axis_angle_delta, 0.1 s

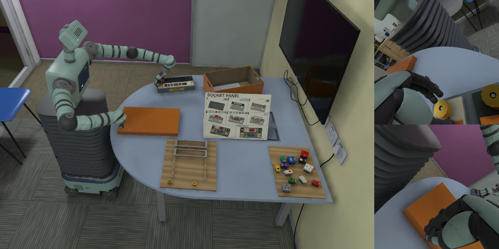R 379 -220 131, 0 1 -100, -17 99 1, 0, tips 13 35 104, 20 41 105, 5 41 105. L 530 353 60, 0 1 -100, 72 69 1, 37, tips 13 -15 104, 20 -64 105, 5 -64 106. Base. Camera 874 -1530 1419, -5 73 -68, 100 8 2

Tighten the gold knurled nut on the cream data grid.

right position: 0.0 0.1 0.0; rotation: -1.00 -0.09 -0.04 0.1; thumb: 0.0 0.3 -0.1; index: -0.1 -0.2 -0.1; middle: 0.1 -0.1 -0.1
left position: -0.1 0.1 0.1; rotation: -0.01 -0.02 1.00 27.5; gripper: 3.8; thumb: 0.0 0.0 0.0; index: 0.0 0.0 0.0; middle: 0.0 0.0 0.0
base: 0.0 0.0 0.0
